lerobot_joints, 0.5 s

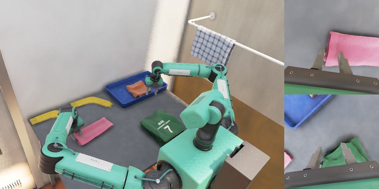R joints 112 48 -106 99 -80 85 -101, 616 -271 186, 9 0 -100, -50 -87 -5, 50. L joints 101 39 -114 80 -70 68 -143, 690 254 45, 0 -17 -99, 4 -98 17, 34. Torso joints 536. Base. Camera -193 639 1100, 56 -57 -61, -66 -75 9
{"right_j1.pos": 112.2, "right_j2.pos": 48.2, "right_j3.pos": -105.7, "right_j4.pos": 99.0, "right_j5.pos": -79.7, "right_j6.pos": 85.3, "right_j7.pos": -101.1, "right_grip.pos": 45, "left_j1.pos": 100.7, "left_j2.pos": 39.3, "left_j3.pos": -114.4, "left_j4.pos": 79.7, "left_j5.pos": -70.2, "left_j6.pos": 68.3, "left_j7.pos": -143.1, "left_grip.pos": 31, "t1.pos": 536.5, "forward.pos": 0.0, "left.pos": 0.0, "turn_left.pos": 0.0}

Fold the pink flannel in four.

{"right_j1.pos": 112.2, "right_j2.pos": 48.2, "right_j3.pos": -105.7, "right_j4.pos": 99.0, "right_j5.pos": -79.7, "right_j6.pos": 85.3, "right_j7.pos": -101.1, "right_grip.pos": 45, "left_j1.pos": 99.5, "left_j2.pos": 39.0, "left_j3.pos": -114.4, "left_j4.pos": 79.3, "left_j5.pos": -70.7, "left_j6.pos": 67.3, "left_j7.pos": -143.2, "left_grip.pos": 31, "t1.pos": 536.5, "forward.pos": -0.2, "left.pos": 0.2, "turn_left.pos": 0.0}
